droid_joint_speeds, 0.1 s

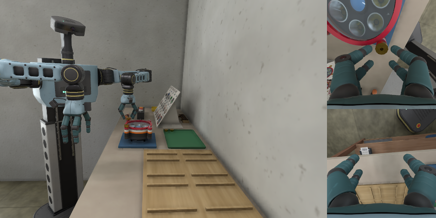R joints 103 40 -99 95 -81 88 102, 501 -163 162, 2 0 -100, -66 75 -1, 87, tips 19 -52 131, 19 52 131, -19 52 131, -19 -52 131. L joints 100 73 -99 141 -87 88 -51, 318 219 126, 0 0 -100, -49 -87 0, 35, tips 18 26 131, 19 -26 131, -19 -26 131, -19 25 131. Torso joints 702. Base. Camera 1146 -446 422, -62 75 -23, 76 65 5

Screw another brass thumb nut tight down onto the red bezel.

[0.00, 0.00, 0.00, 0.00, 0.00, 0.00, 0.00, 0.21, 0.000, 0.000, 0.000, 0.000, 0.000, 0.000, 0.000, 0.000, 0.000, 0.000, 0.000, 0.000, -0.08, -0.17, 0.10, 0.00, -0.03, 0.00, 2.31, 0.69, 0.000, 0.000, 0.000, 0.000, 0.000, 0.000, 0.000, 0.000, 0.000, 0.000, 0.000, 0.000, 0.000, 0.000, 0.000, 0.00]
